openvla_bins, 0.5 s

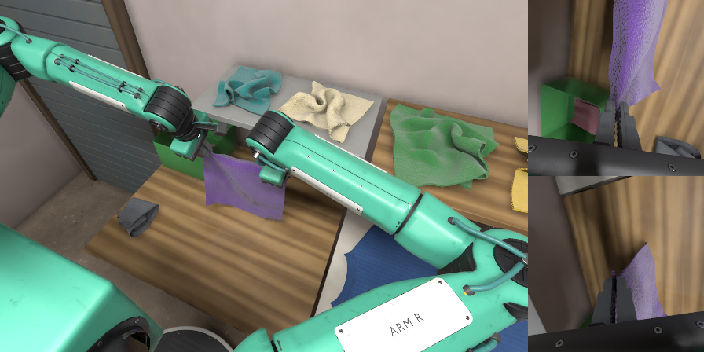R 51 -5 698, 18 32 93, -36 90 -24, 4. L -154 -66 757, 17 33 93, -37 89 -25, 4. Base. Camera 808, -1 -66 -75

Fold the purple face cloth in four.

110 190 135 111 122 133 2 110 190 136 111 122 133 0 128 128 128
